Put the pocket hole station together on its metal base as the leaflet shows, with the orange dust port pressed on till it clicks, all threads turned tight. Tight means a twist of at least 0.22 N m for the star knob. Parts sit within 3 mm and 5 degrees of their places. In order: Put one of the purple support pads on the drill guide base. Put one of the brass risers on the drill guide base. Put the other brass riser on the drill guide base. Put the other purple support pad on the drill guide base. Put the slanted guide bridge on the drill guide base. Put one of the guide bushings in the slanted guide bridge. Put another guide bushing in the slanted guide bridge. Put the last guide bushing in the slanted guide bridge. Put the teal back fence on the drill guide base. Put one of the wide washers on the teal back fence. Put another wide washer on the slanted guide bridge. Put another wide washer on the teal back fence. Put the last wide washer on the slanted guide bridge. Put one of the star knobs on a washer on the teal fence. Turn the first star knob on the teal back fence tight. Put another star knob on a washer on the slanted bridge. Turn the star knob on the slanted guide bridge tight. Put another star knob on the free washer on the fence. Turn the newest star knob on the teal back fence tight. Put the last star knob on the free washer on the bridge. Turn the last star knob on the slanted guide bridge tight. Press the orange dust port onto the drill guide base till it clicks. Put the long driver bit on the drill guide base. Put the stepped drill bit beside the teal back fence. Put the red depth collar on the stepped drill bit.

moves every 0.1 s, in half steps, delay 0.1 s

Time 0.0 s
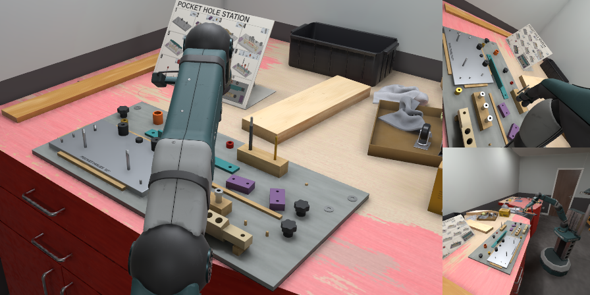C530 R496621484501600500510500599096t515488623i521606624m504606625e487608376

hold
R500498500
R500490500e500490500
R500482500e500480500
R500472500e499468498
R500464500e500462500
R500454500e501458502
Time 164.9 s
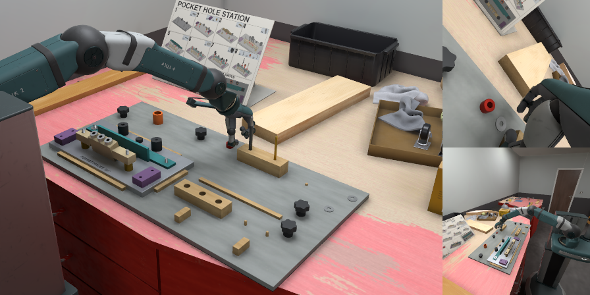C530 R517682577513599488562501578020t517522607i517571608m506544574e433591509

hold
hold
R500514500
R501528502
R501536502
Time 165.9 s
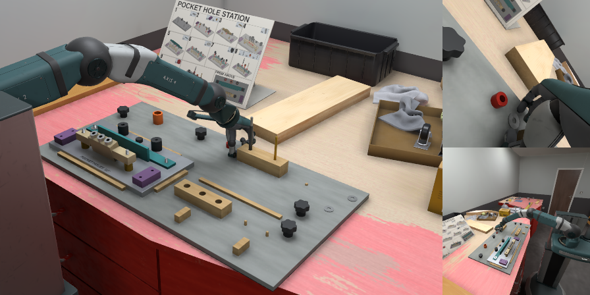C530 R517690577514599490563500578020t517523607i517571607m506544574e434597509

hold
Ri500496501
Ri500495501
R497506499498498501500t500501500
Rt501501500i501495500
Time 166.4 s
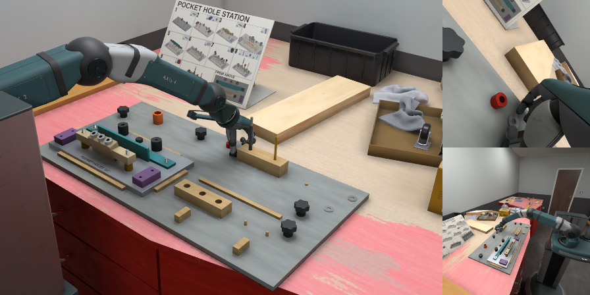C530 R518690578514598490563499578013t517528607i517567608m506544574e434597509

Rt500497500i501495500
Ri501495500
Ri500495501
Ri500496501
Ri500496501
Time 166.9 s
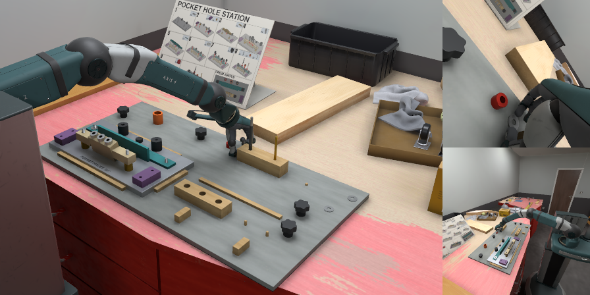C530 R517690578514598489562500578013t517525607i518561607m506544574e434597510

R499506496i501495500
Ri501495500
Ri501495500
Rt500503499i500499499
Rt500505498i500498498m500500497
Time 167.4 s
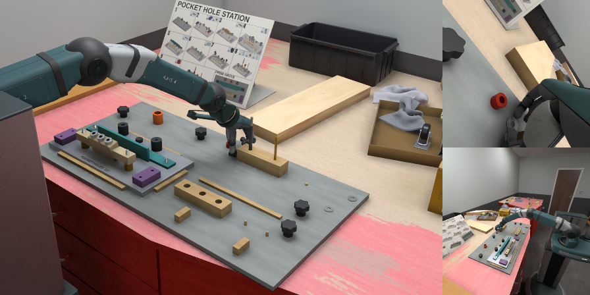C530 R518690578514598489562500578012t517524607i519557608m506544574e434597510

hold
Rm500500497
Rm500500497
Rm500500497
hold
Rm500500497
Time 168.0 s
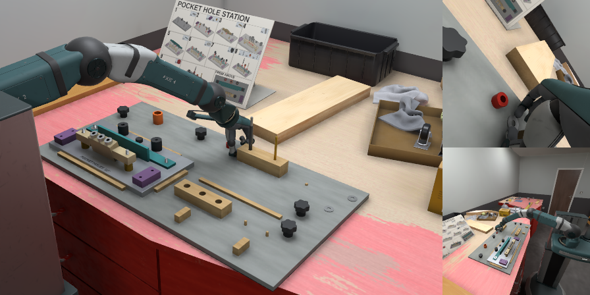C530 R517690578514598489562500579010t517527607i518560607m506544569e434597510

R502498499
R500490500
R497482499m500501498
R487476498
R459474497500496500500
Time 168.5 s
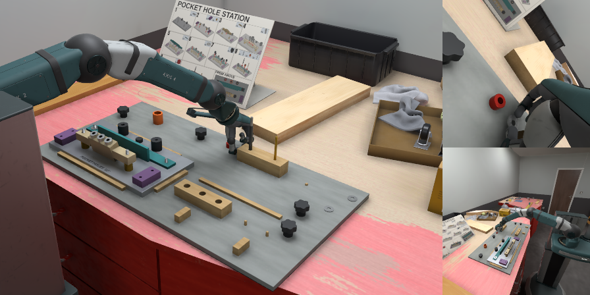C530 R517687578514598489562500579010t517527607i518560608m506544566e433595509

R430472499500494500500
R406472498500492500500
R391474497500490500500
R385478497498488501500
R384480500498486501500
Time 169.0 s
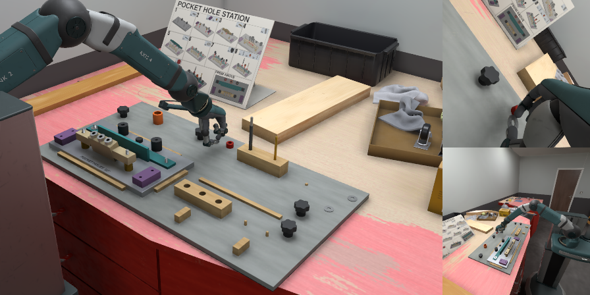C530 R496681577515598491556499583011t517527607i518560608m506545565e425576509

R382480500498486501500
R382480500499486503500
R382480500499484503500
R382482500498484501500
R382482500498482501500
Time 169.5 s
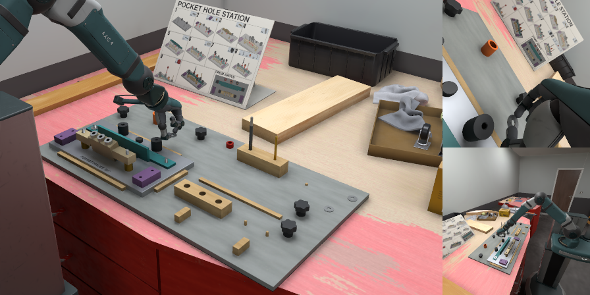C530 R467676576516598492545499589011t517527607i518560608m506545565e412560508

R382480500499482503500
R380480501499482503500
R380480501501480502500
R379482499500480500500
R382482500500478500500
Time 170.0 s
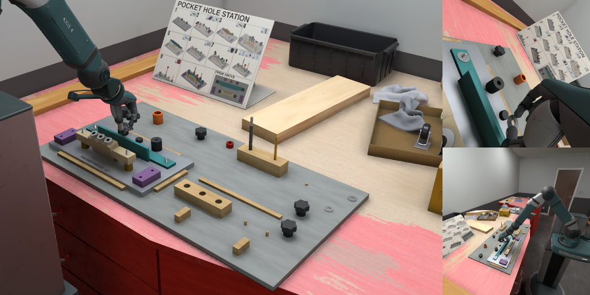C530 R437671576518598495530499595011t517527607i518560608m506545565e398549505

R382486502498478501500
R388490500499478503500
R411500501499484503500
R439506502501488502500
R467508503
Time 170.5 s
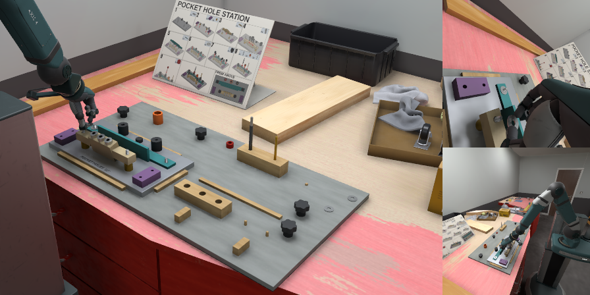C530 R412668575518598498513500599011t517527607i518560608m506545565e386543502

hold
hold
hold
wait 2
R499504498503502501500
R499508498507506502500
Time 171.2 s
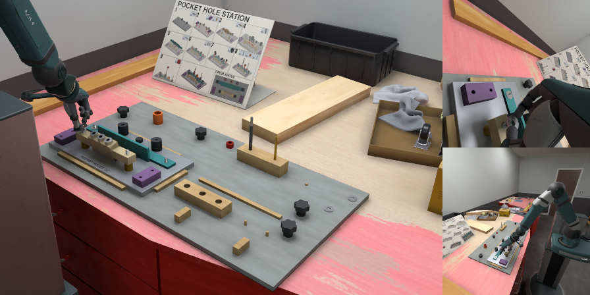C530 R409669576518598498511500599011t517527607i518560608m506545565e384543502

R499510498t499501499i501494497
R499510498
R500508500
R500508500
Rt500502499
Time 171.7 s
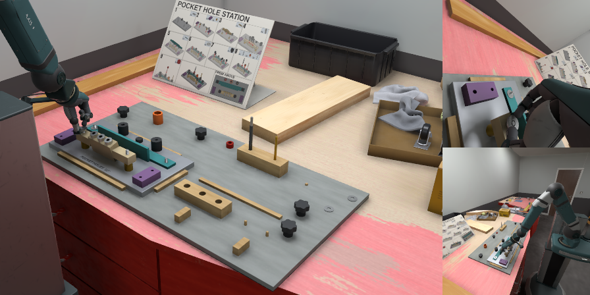C530 R409671576517599501514497599011t517527607i518560608m506545565e385544504

hold
Ri501495498
Rt500502498
hold
R500506500
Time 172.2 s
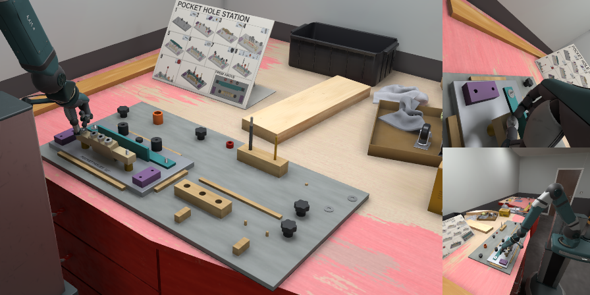C530 R409672576517599501514497599011t517527607i518559608m506545565e385544504

R500512500
R500510500
R500504500
hold
hold
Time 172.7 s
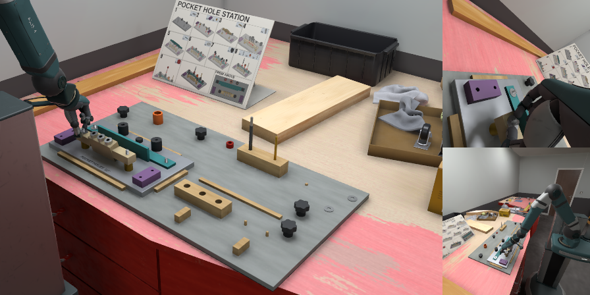C530 R409674576517599501514497599011t517527607i518560608m506545565e386545506

R500500500t500501500i500497499
Rt500500501i500499500
Rt500498500i500502500
Rt500495501i500505500
Rt499492500i499512499m500499502
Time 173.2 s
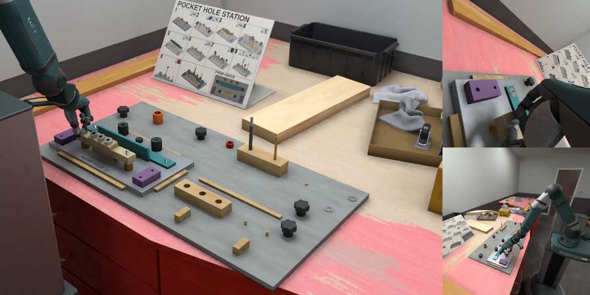C530 R409674576517599501514497599012t517526607i518560608m506545565e386545506

Rt500495500i499510499m500499505
Rt500497499m500500506
Rt500503499i499502500m500500506
Rt500503499m500500505
hold
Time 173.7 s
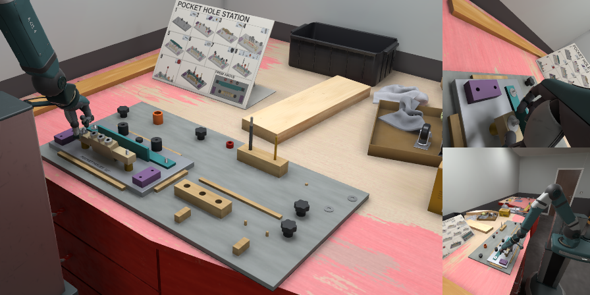C530 R409674576517599501514497599022t516521607i517571608m506544572e386545506

hold
R502480499
R511460501500502500500
R544454500501512502500
R581462502501522504500
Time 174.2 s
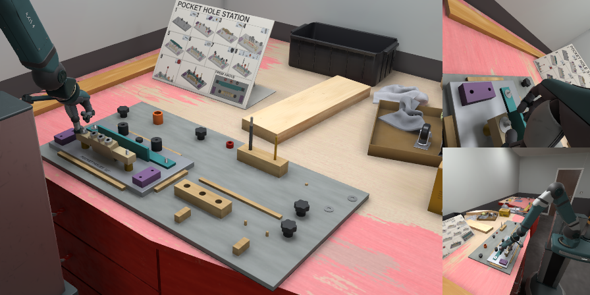C530 R411669576517599501515497599020t516523606i517571608m506544574e385543503

R605472504502528506500
R613478502499528504500
R616480498499528504500
R618482498501526504500
R620484499501526504500
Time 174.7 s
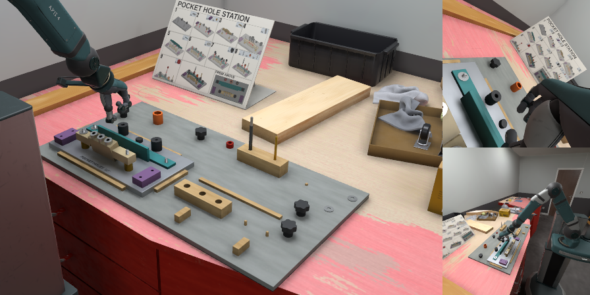C530 R437662576512599498538497592020t516523606i517571608m506544574e392543499

R618484500501526504500
R618484500501524504500
R616484498503522503500
R618484498503522503500
R618484498503522503500
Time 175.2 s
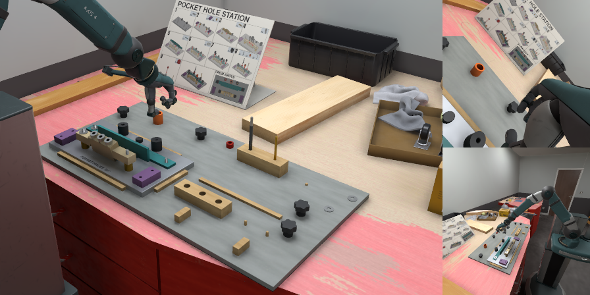C530 R466658577507600497557498582020t516523606i517571608m506544574e404549500

R618484498503522503500
R616484498503520503500
R616482498501520504500
R614484499503518503500
R612484500503518503500
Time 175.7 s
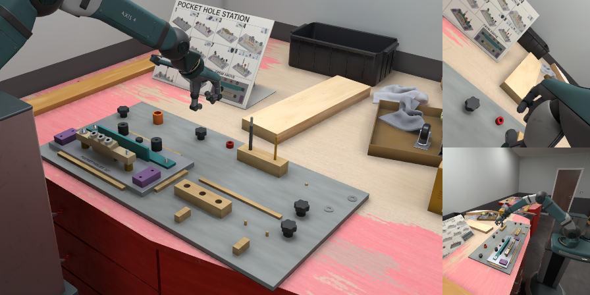C530 R495654577502600498571500570020t516523606i517571608m506544574e417559502

R605486498503516503500
R584488499503512501500
R559492499502508499500
R529494498502504499500
hold
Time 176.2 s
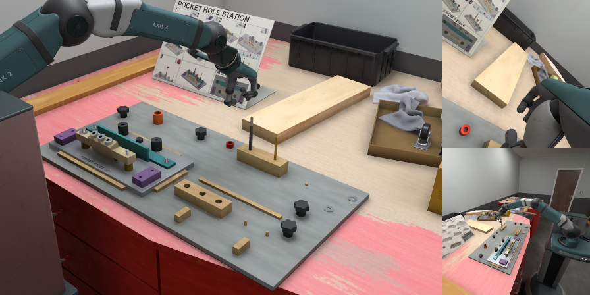C530 R516651577500600499579501562020t516523606i517571608m506544574e428574504

hold
hold
hold
B494500500
B484500500
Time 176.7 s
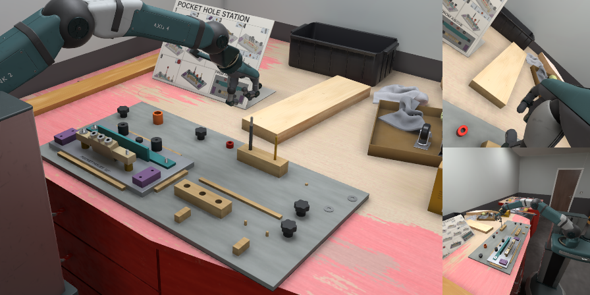C530 R516651577500600500579500561020t516523606i517571608m506544574e428575504

B472500499
R505500496 B461500499
B451500498
B443500499
B436500498
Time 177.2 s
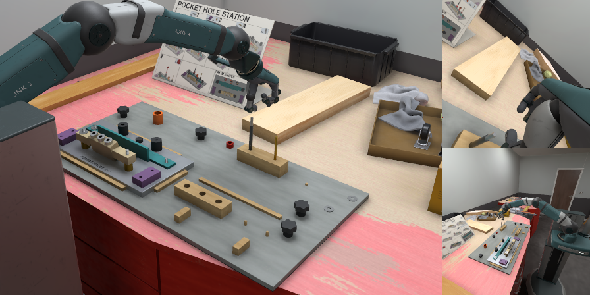C530 R531651565500600500579500561020t516523606i517571608m506544574e440575494

B432500498
B429500498
B429500498
B430500499
B435500499
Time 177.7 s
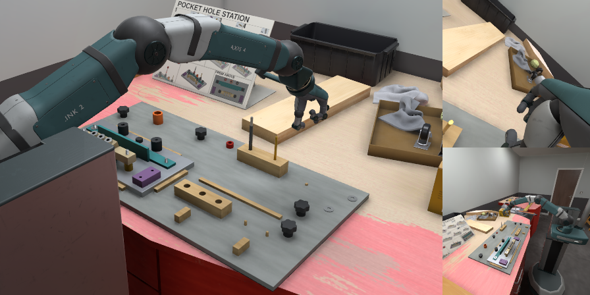C530 R559651542500600500579500561020t516523606i517571608m506544574e467575472

B441500499
B449500499
B458500499
B469500499
B481500499
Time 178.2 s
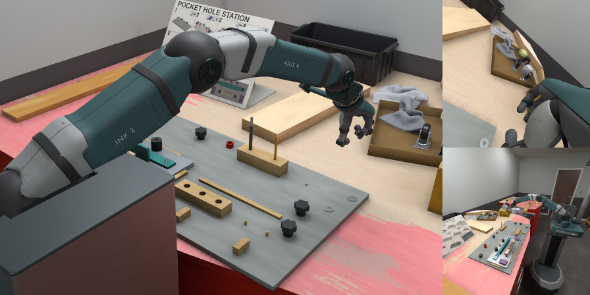C530 R580651524500600500580500561020t516523606i517571608m506544574e490575454

hold
hold
hold
hold
hold
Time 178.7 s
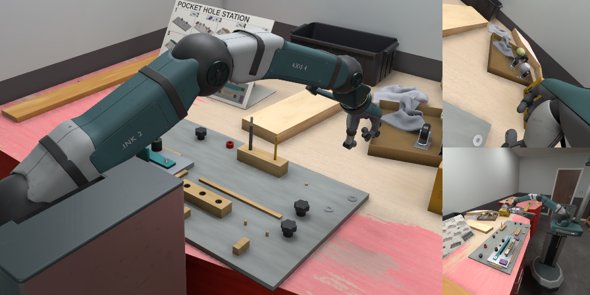C530 R582651523500600500580500560020t516523606i517571608m506544574e494575451

hold
hold
hold
hold
R500522500
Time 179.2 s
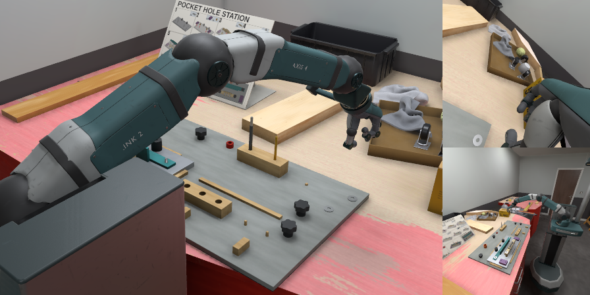C530 R582651523500600500580500560020t516523606i517571608m506544574e493575451

R499546498
R501578497
R501596497
R501610496
R501604496500502500500
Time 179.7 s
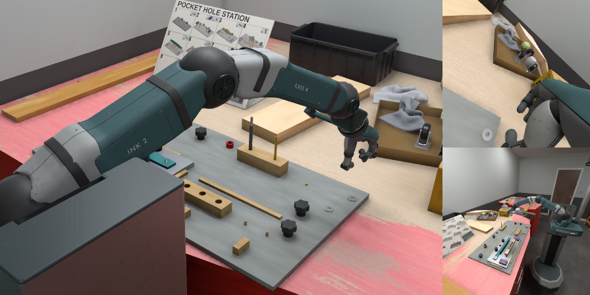C530 R582668522500600499580501560020t516523606i517571608m506544574e496581452

R501584496
R499558498
R499528498
hold
hold
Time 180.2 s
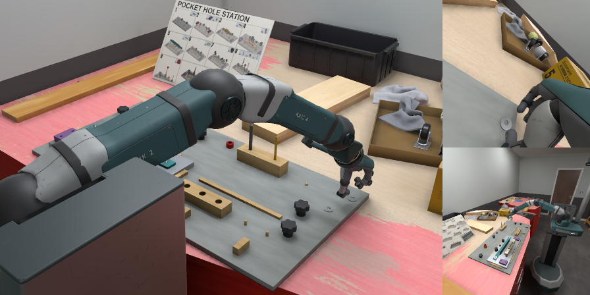C530 R582684522500600500580501560020t516523606i517571608m506544574e499591454

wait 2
R501514504
R504528507
R502536506500500500500
R501532504
R500520500
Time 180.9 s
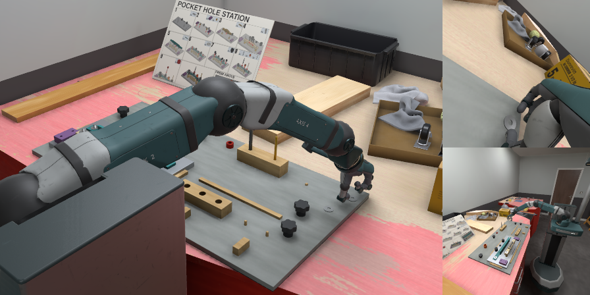C530 R583688522499600500580501560020t516523606i517571608m506544574e499595455

hold
hold
Rt501504500i501496501
hold
Ri501495501
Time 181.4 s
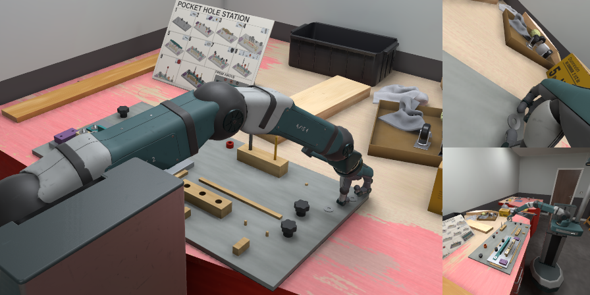C530 R583690523500600500580500560018t517524606i517569607m506544574e500597455

Rt500503500i500495500
Rt500502500i500495500
Rt500498500i500495500
Rt500496500i501496501
Ri501496500
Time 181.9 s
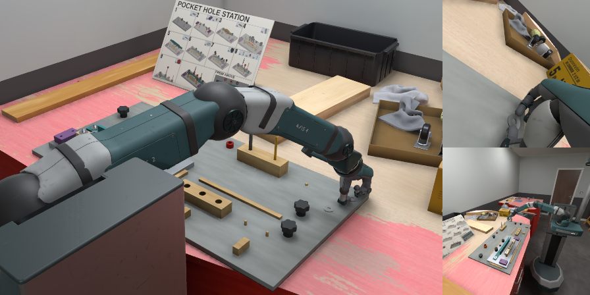C530 R583690523500600500580500560012t517527606i518563607m506544574e500597455

Ri501496500
Ri500495500
R497504499
Ri500496501
Ri501496501
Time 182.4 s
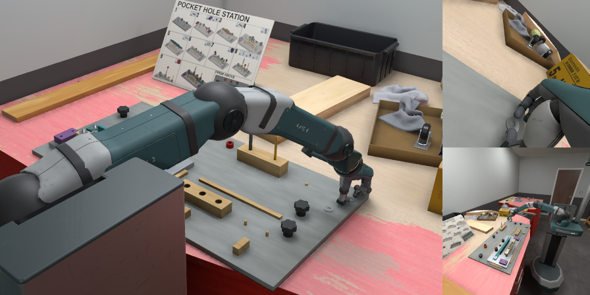C530 R583690523500600500580500560012t517524606i518558607m506544574e500597455

Ri501495500
Rt500502499i500499499
Rt500505499i500498498m500500498
Rm500500497
hold
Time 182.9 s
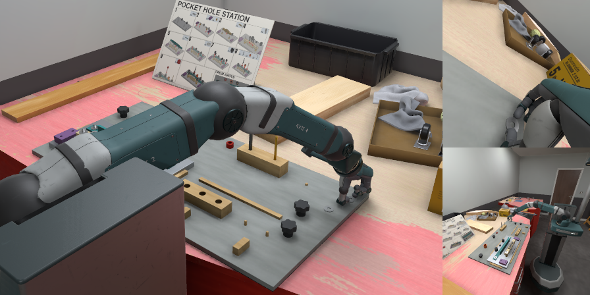C530 R583690523500600500580500560011t517524607i519558608m507544573e500597455

Rt500502498m500500497
hold
Rm500500497
R500500500
R500494500m500500497
R500484500
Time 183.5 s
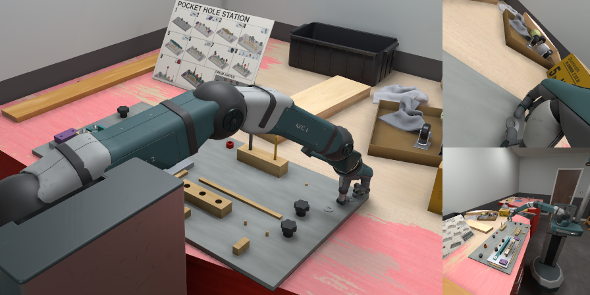C530 R583690523500600500580500560011t517525607i518558608m507544568e500596455

R499476498i501495498m500500497
R494460500
R484440503500498500500m500501498
R463424510500494500500
R434426518500492500500
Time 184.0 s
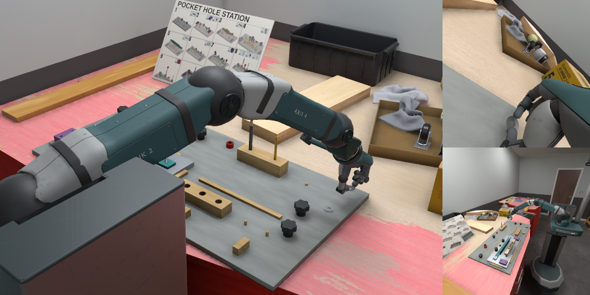C530 R581680523500600500580500561011t517525606i519558609m507544565e498590455

R409442525500488500500
R396462529498486501500
R388480532498484501500
R386492533499484503500
R386498531501484502500
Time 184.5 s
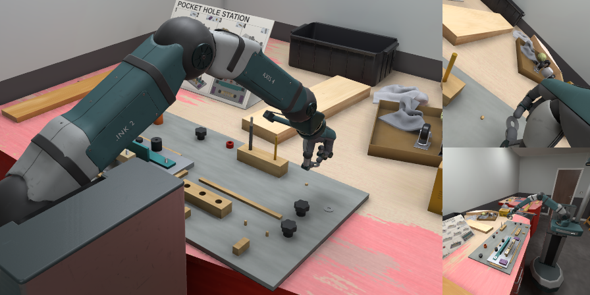C530 R557669529501600500572499570012t517525606i519558609m507545564e486570455

R386500531501484502500
R385500533500482500500
R385500533498482501500
R385500533498482501500
R385500533501480502500
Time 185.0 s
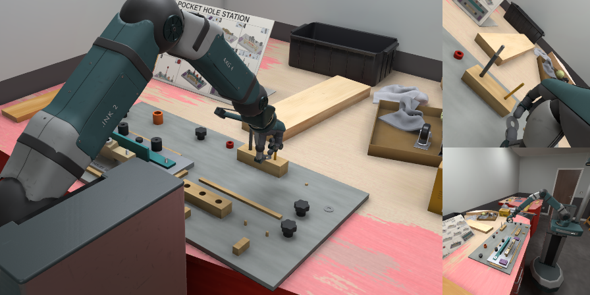C530 R529669537500600500560500580012t517525606i519558609m507545564e474560457

R383500534500480500500
R383500534501480502500
R385500533499480503500
R384500531498480501500
R382502532500478500500
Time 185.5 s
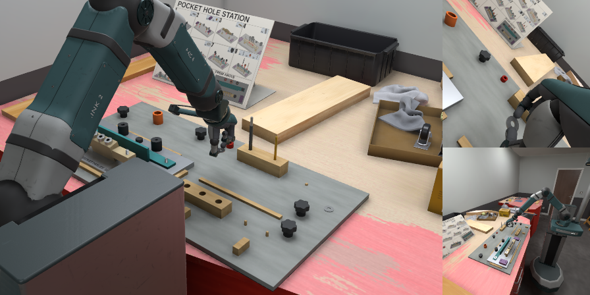C530 R500669545500600500545500589012t517525606i519558609m507545564e462556460

R382506532500478500500
R385512533501480502500
R390522531501480502500
R411532524500484500500
R442536516500490500500
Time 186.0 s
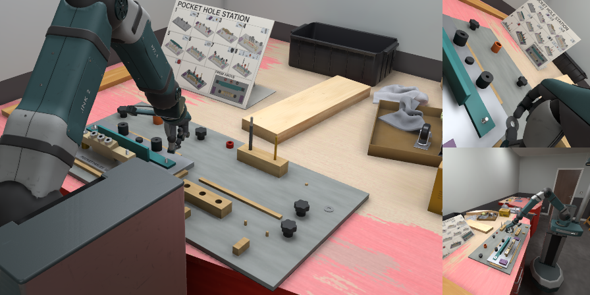C530 R472672553500600500528500596012t517525606i519558609m507545564e451555465

R469530508
R486516503500498500500
hold
hold
hold
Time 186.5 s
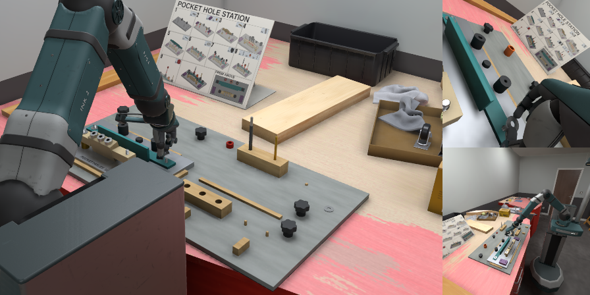C530 R467677554500600500525500597012t517525606i519558609m507545564e449558468

R503510501506502500500
R503518501510504499500
R502520499508502499500
R501514502
R500510500502500499500
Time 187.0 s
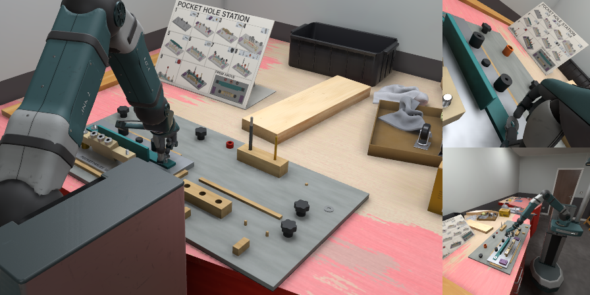C530 R467680554500600505526495596012t517525606i519558609m507545564e449560469

R500506500
R500506500
R500506500
Rt499502499i501495496
R500502500
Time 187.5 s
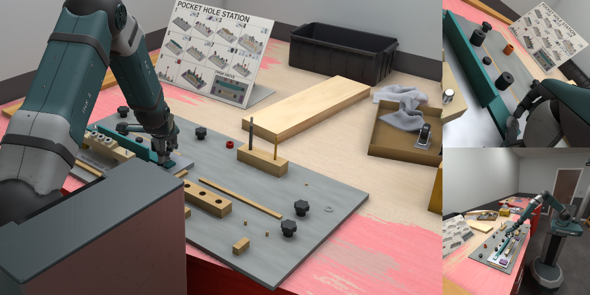C530 R467682555500600505526495596012t517525606i519558609m507545564e449561470

hold
hold
R500506500
R500512500
R500510500
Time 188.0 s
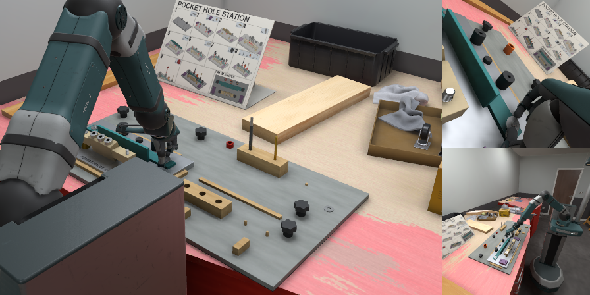C530 R467682555500600505526495596012t517525607i519558607m507545564e450561471

hold
R499500498
hold
Rt500501499i500496498
Ri500499500
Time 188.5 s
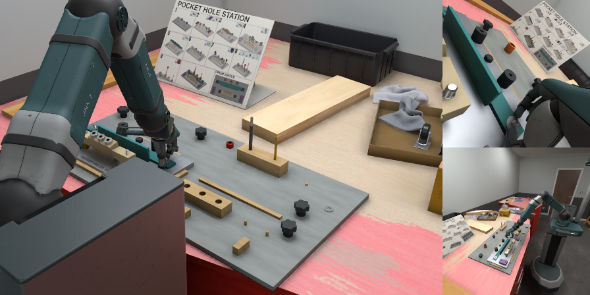C530 R467683555500600505526495596012t517525607i519558607m507545564e450562471

Rt500499500i500501500
Rt500496501i500503500
Rt500494502i500505500
Rt500497500i499511500m500499504
Rt500499499m500499507
